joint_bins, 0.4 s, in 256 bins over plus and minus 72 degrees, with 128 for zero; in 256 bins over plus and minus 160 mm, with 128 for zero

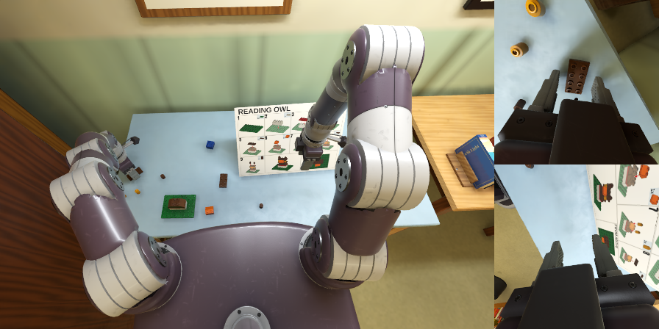R joints 9 27 27 110 1 16 -95, 388 -241 214, 0 0 -100, 100 -9 0, 49. L joints 28 79 30 27 0 42 100, 506 429 26, 0 0 -100, 79 62 1, 54. Torso joints 779. Base. Camera 8 -6 917, 48 -5 -88, -10 -99 0

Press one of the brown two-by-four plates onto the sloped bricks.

128 128 128 128 128 128 128 133 128 134 124 125 128 129 128 146 128 128 128 128
